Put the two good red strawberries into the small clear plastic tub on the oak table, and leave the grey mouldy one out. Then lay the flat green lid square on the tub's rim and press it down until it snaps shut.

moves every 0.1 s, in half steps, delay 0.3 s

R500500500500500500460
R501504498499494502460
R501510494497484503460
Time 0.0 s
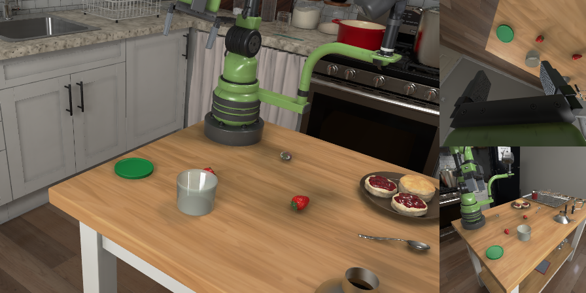C527 R486565512479595475597523506094

R504524486498466505480
R508540477497450507500
R513560466500434511500
R516574459501424512500
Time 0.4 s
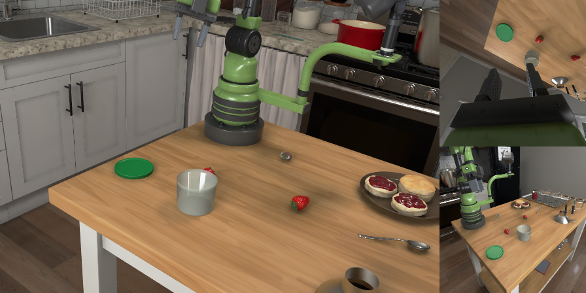C527 R486567511480594472596524514047

R519584456504420515500
R521588457506418516500
R523588458509418519500
R523588458512418523500
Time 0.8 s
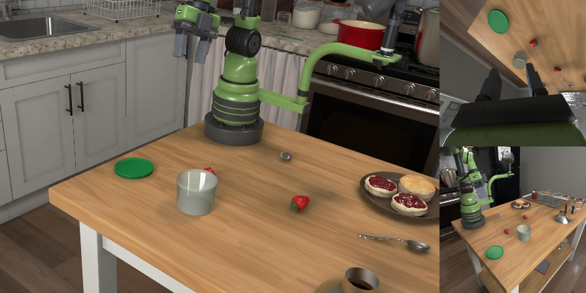C527 R488578505487593466581530550047

R525586459513420525500
R524584460516420529500
R525580463517422531500
R524578465516422533500
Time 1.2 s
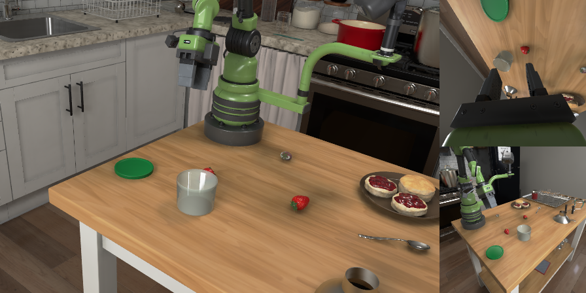C527 R492593497492594467546533582047

R524576465516424533500
R526576466513424534500
R526574466513424534500
R525570467514424537500
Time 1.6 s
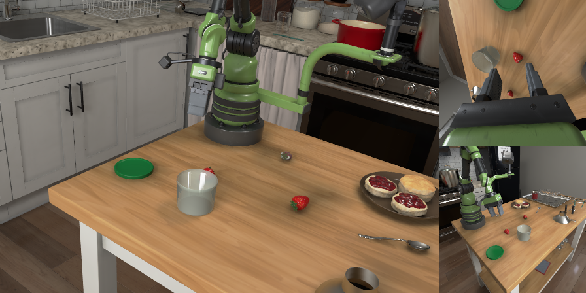C527 R496606492488595471499529596047

R524566471514428537500
R522560475514432537500
R517548481512442532500
R510536487510456526500
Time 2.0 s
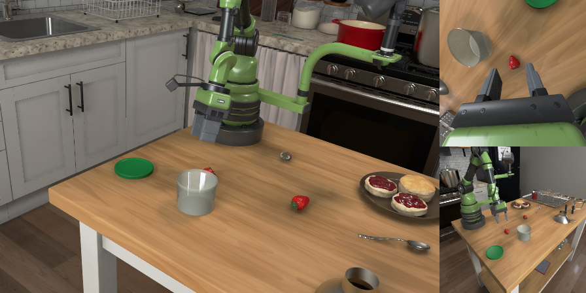C527 R500618486480594472454516587047

R505522493507472518500
hold
hold
R500500500500498500500
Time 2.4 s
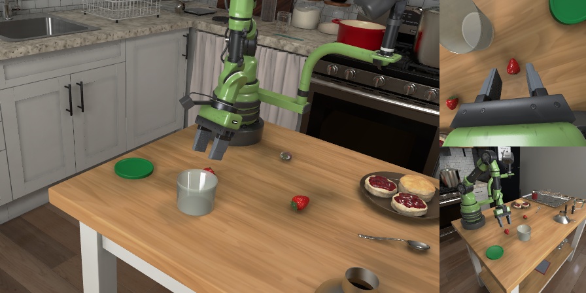C527 R503625484473592471430502571047

hold
hold
hold
R500514496500500500497
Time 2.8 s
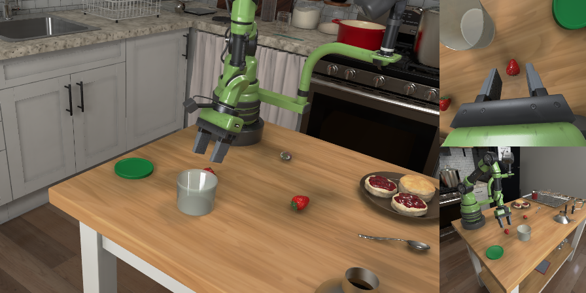C527 R503626484472592471428500569047

R498532490500500500496
R497550488500500500497
R495558487
R495552491
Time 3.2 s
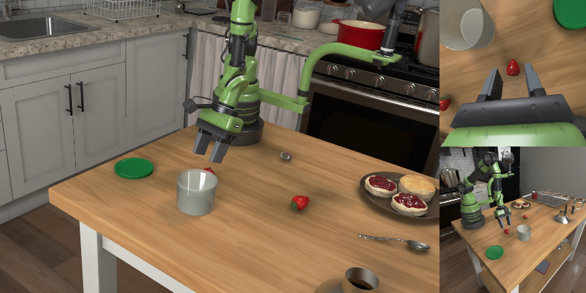C527 R503628483472592471428500569043

R494542493500500500497
R497526497
R499514497500500500497
hold
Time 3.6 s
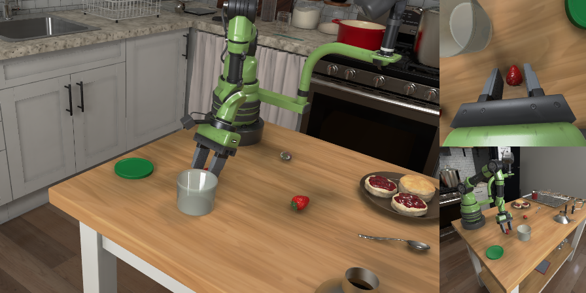C527 R502636481472592471428500569038

R500502500500500500497
hold
hold
R500500500
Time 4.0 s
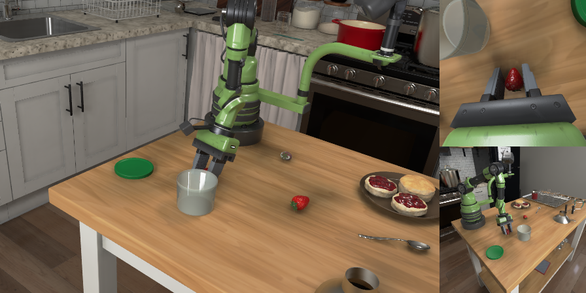C527 R502638481472592471428500569033

R500500500500500500497
R500500500500500500496
R500500500500500500508
hold
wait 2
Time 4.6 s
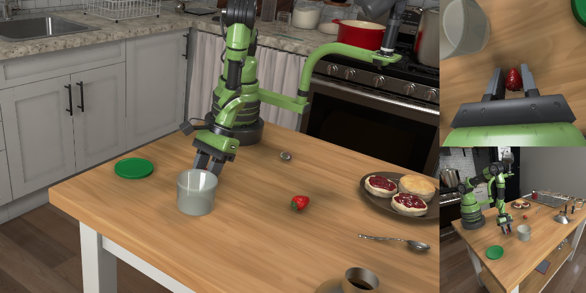C527 R502638481472592471428500569032

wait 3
R501482498497504497500
R500464496493510490500
R499438487489522480500
R498422475485536469500
R496416459485548459500
R495420447489556451500
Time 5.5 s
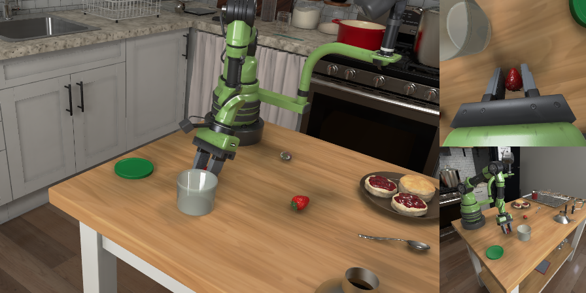C527 R502635481474592470430504571032

R493434436497560448500
R491446431505562445500
R489462425517562453500
R488474423528562462500
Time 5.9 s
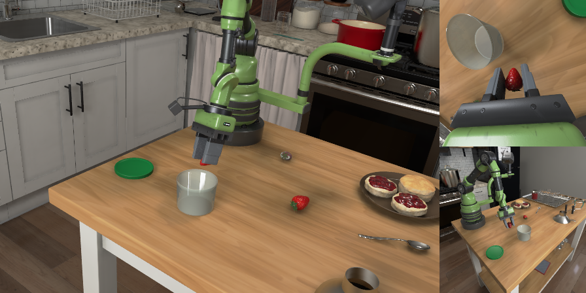C527 R501622474488594468455523586032

R488492429537562477500
R486504442539560491500
R488516458534550502500
R492520474527538508500
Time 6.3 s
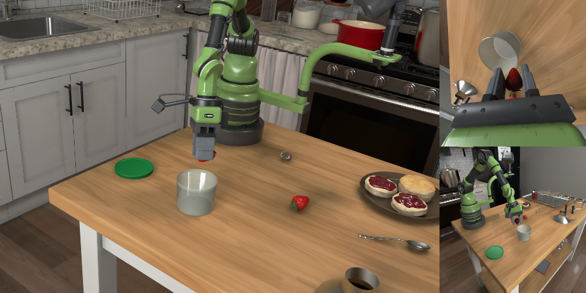C527 R500616462504598480494521598032

R495518487
R498510495507510503500
hold
hold
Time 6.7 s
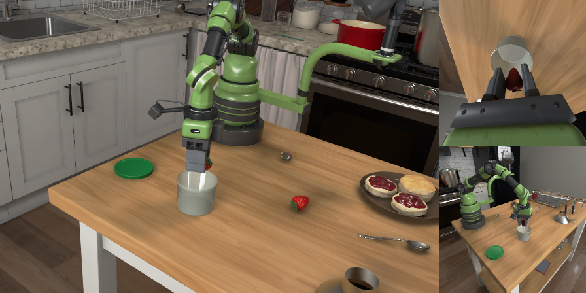C527 R498618455501600498521502598032

hold
R503512499
R505526498
R505546498
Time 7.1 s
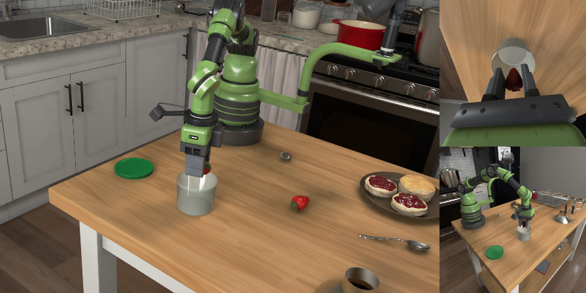C527 R498619454500600500524500597032

R503560499
R500572500
R500574500
R500564500
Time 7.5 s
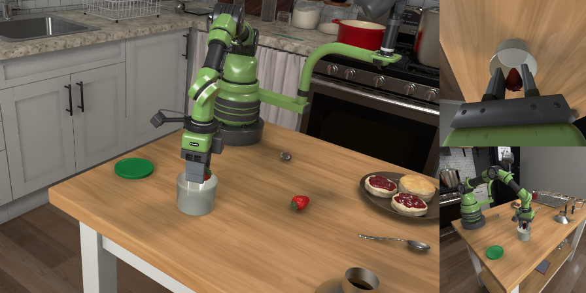C527 R498625454500600500524500597032

R500548500
R500528500
R500514500500500500510
R500504500500500500504
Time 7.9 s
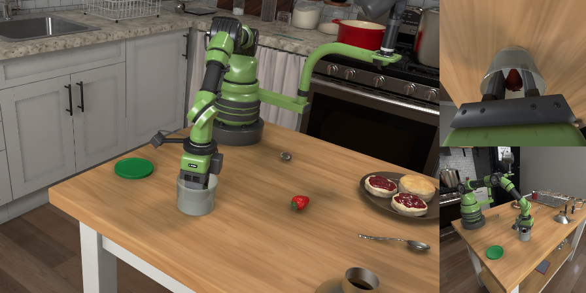C527 R498636454500600500524500597032

hold
hold
hold
hold
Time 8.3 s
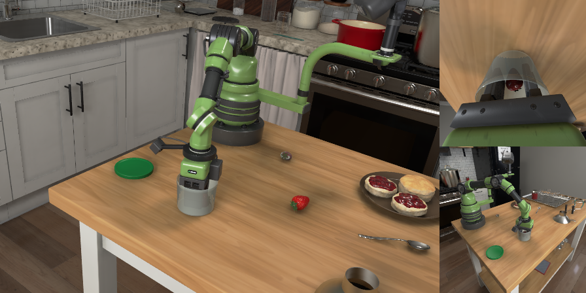C527 R498638454500600500524500597036

R500480500
R500458500
R500428500
R504410500501498498500
R527410494499492493500
R557424490498486486500
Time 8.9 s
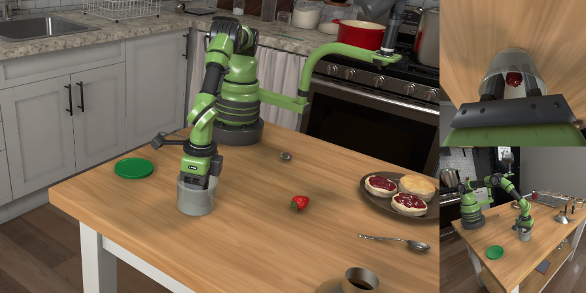C527 R498632454500600500524500597036

R596454486496476479500
R626482488497468472500
R644502491498462471500
R649510498499460469511
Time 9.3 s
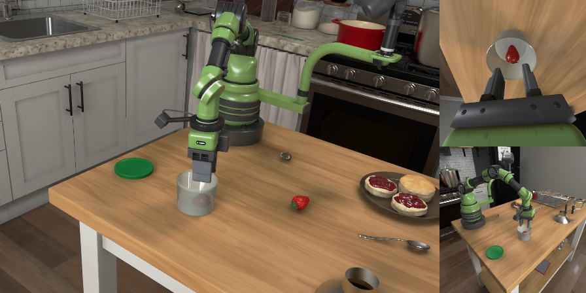C527 R506619453506600499517500599036

R650516507500460470500
R648518515503462469500
R641522523505464469500
R629524529504468471500
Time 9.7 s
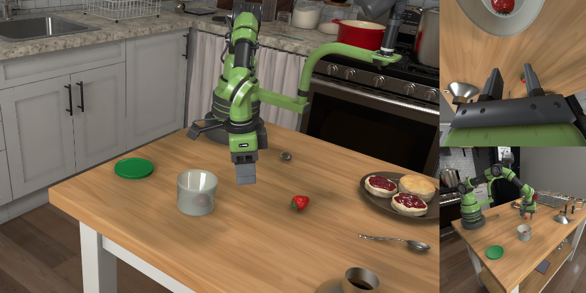C527 R530620452523597501495500600047

R604526526502474475500
R575526522503482479500
R544518513502490486500
R521510507
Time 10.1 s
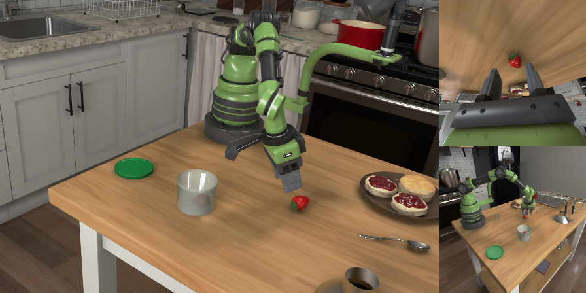C527 R551623457537593509476500597047

hold
hold
hold
R502516501500500500497
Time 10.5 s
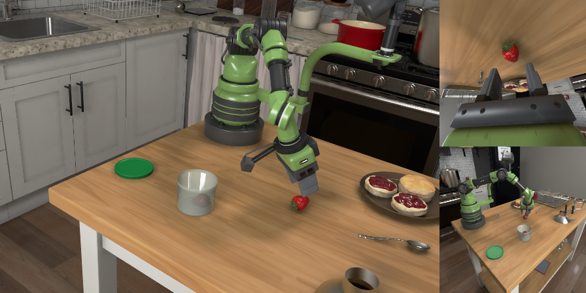C527 R557625458542590512472500596047

R504534500502500501496
R506552501
R508558501
R508552501
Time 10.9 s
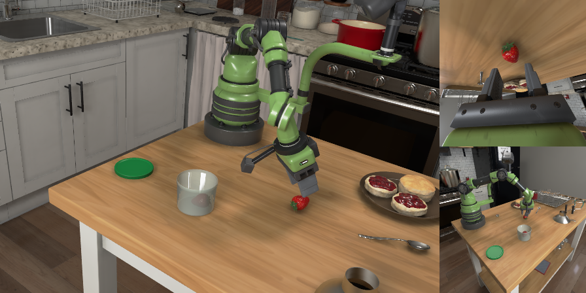C527 R557628458542590512472500596043

R508542501498500499497
R504526500498500499496
R502514501
R500506500500500500497
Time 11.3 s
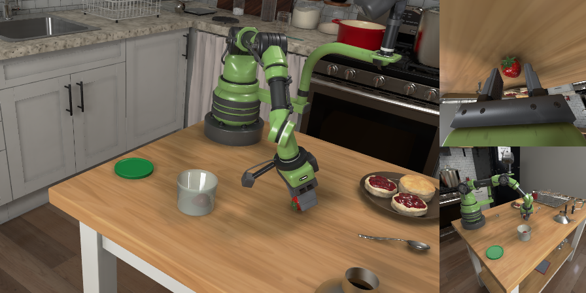C527 R559636459542590513472500596040

R500502500
R500500500500500500497
hold
R500500500500500500497
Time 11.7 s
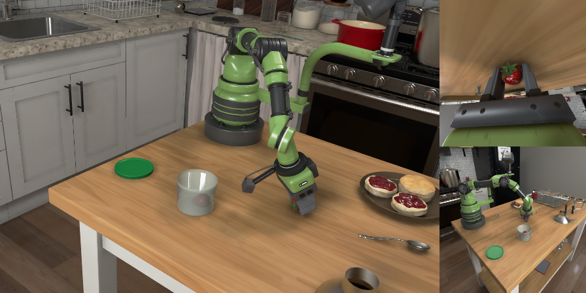C527 R559638459542590512472500596036

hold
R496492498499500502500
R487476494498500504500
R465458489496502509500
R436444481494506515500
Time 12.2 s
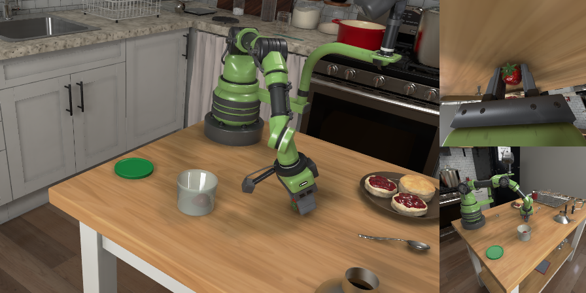C527 R559638459542590512472500596031

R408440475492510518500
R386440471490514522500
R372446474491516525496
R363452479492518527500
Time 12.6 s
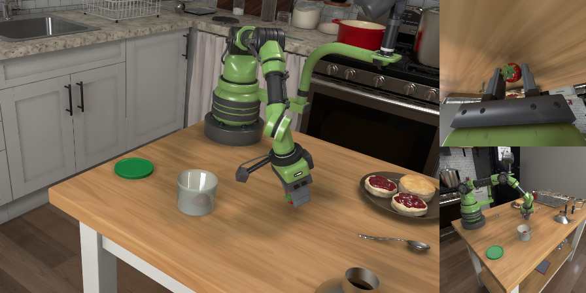C527 R550630456536593508474501597032

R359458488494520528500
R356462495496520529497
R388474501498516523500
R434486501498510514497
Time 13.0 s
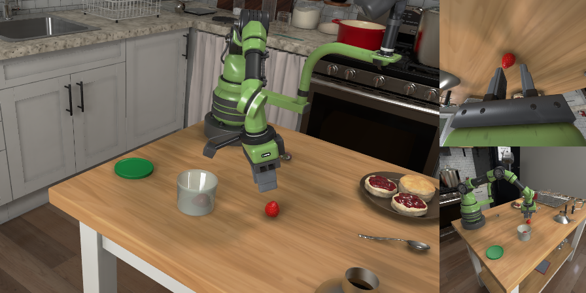C527 R529622452523597501484503599028

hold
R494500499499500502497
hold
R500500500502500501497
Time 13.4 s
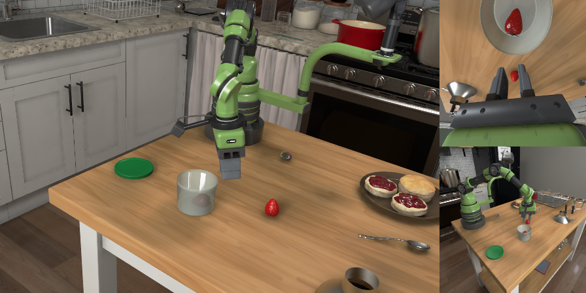C527 R515618452513599498490504599022

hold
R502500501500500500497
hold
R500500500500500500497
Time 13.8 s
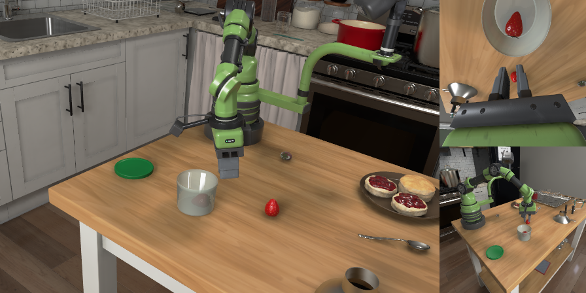C527 R514618452513599498490503599016

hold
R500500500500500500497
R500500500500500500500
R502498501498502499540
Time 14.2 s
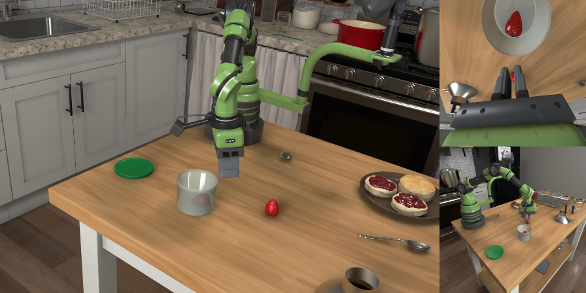C527 R514618452513599498490503599010

R505494498496510494540
R514490498494520489540
R530492496492534479523
R546496494488546473500
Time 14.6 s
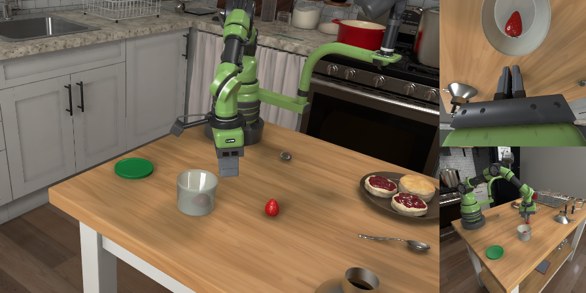C527 R515618452514599497492504600025

R562504494489558467500
R570512494491566465500
R576520496495574467500
R578524497497576472500
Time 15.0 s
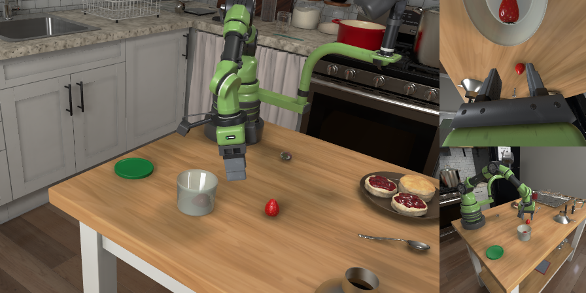C527 R521617451525596487516509598048

R572528501501574478500
R562530503505568485500
R546530505505556489500
R529526504504542495500
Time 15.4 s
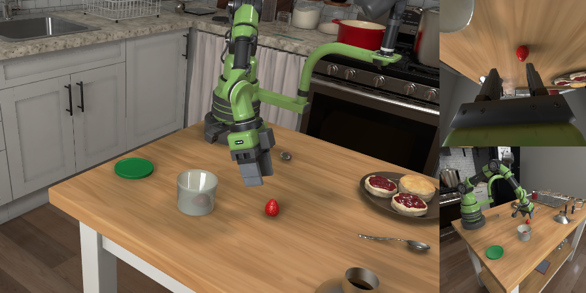C527 R534621451533590472556505583048

R514518502503524497500
hold
hold
hold
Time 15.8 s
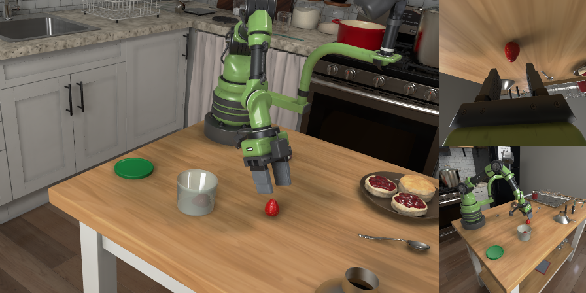C527 R540625451528590466576500565048

R502502501500500500497
R503514497500502500496
R504530495500502500497
R504548491500504500500
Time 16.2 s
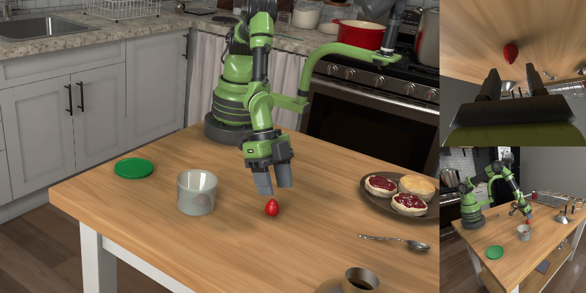C527 R540626451528590466577500564045

R504558491499504502497
R506554492
R505542493500502500497
R502526495
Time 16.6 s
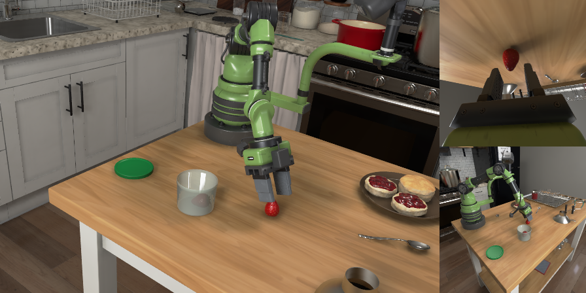C527 R541632450527590466578500562039

R501514498500500500497
hold
R500502500500500500497
hold
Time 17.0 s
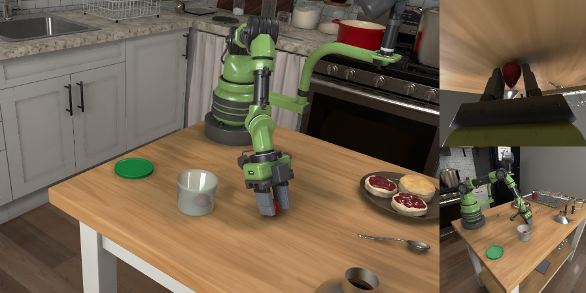C527 R542638449527590466579500562033

hold
R500500500500500500497
hold
R498492499498498499500
R496478498498496499500
R486458498496490498500
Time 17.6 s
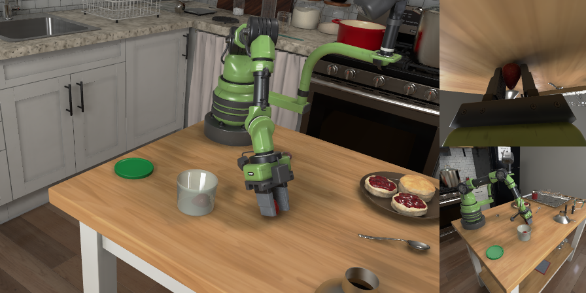C527 R542638449527590466579500562030

R470438498494482499500
R447428496495472502500
R425426497496464505500
R404434499500458511500
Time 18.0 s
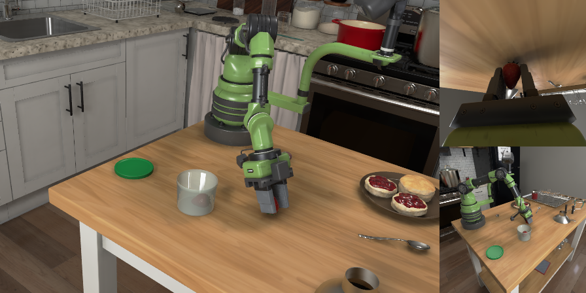C527 R540634449529589465577500564030

R390444506505456519500
R381456511511454529500
R376466518517454540500
R381480522524456545500
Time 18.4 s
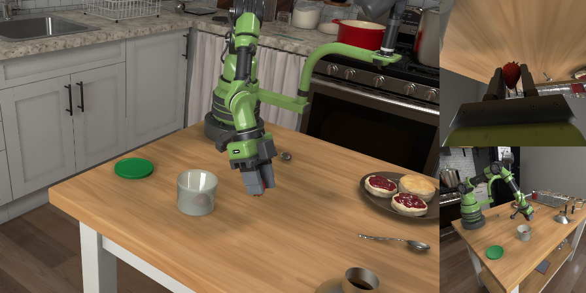C527 R528622448533589470562504578030

R391492524527460547500
R413504523527468543500
R440514517524474535500
R465516511516484523500
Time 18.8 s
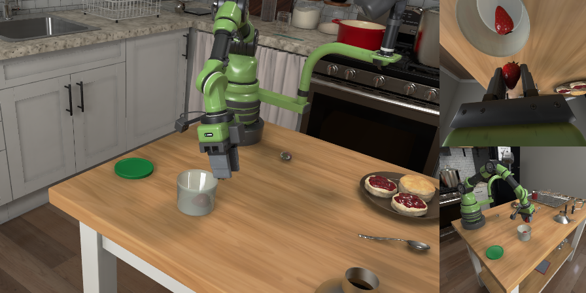C527 R508616451519597485538507592030

R484512506510490513500
R495506502
hold
hold
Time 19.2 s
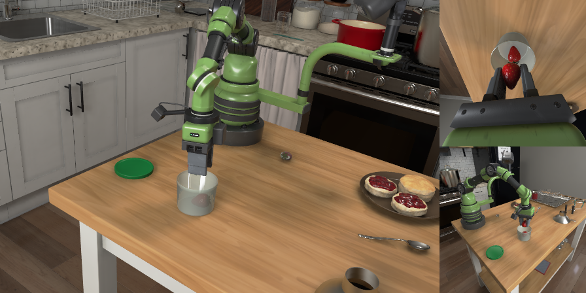C527 R498618454502600499524501597030

hold
R497510501
R495520502
R493536501
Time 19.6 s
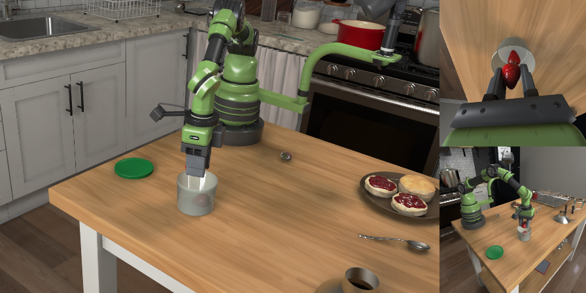C527 R498619454500600500523500597030

R496546500
R498552499
R500552500
R500546500
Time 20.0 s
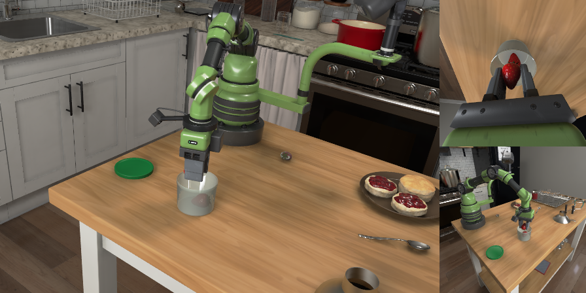C527 R497623454500600500523500597030

R500536500
hold
R500508500500500500504
hold
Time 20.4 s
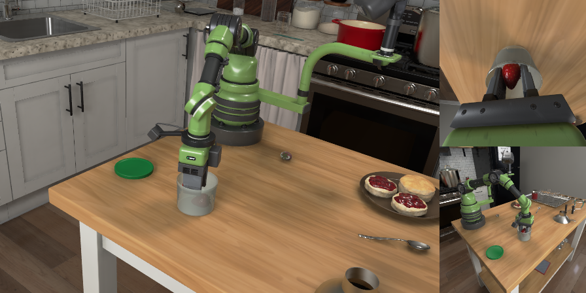C527 R497631454500600500523500597030

hold
hold
hold
R500484500
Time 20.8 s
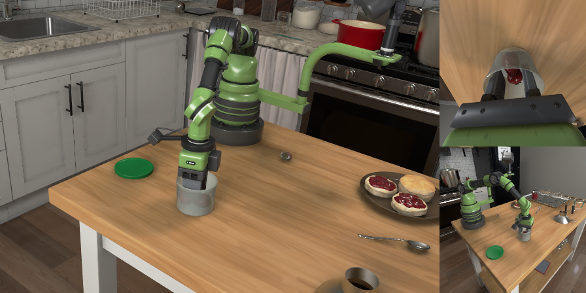C527 R497632454500600500523500597034

R500464500
R500436500
R495420502497498501500
R462432516492486503500
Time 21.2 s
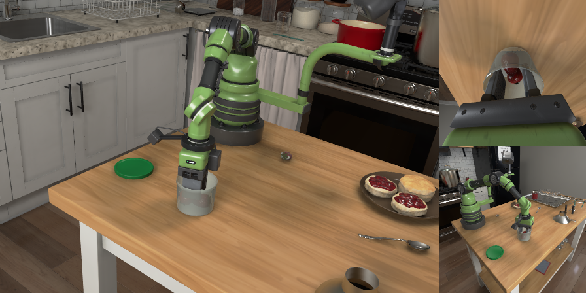C527 R497630454500600500523500597034

R425458532489472506500
R396488548487466510500
R386504559488466512540
R387516568490468513540
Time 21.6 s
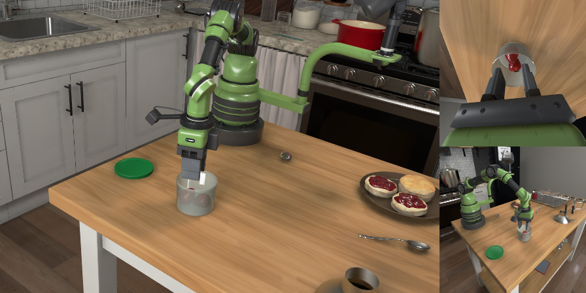C527 R492619456499600496517504598034

R388520575492470514540
R392524581494472515533
R397526586495474517500
R407530586496474518500
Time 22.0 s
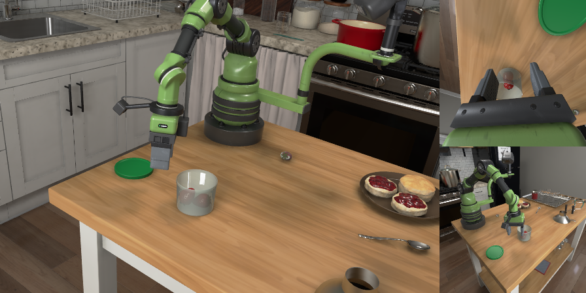C527 R474621466494599489498511599079

R420532583499474517500
R439530569500476515500
R456528550501478513500
R475518531
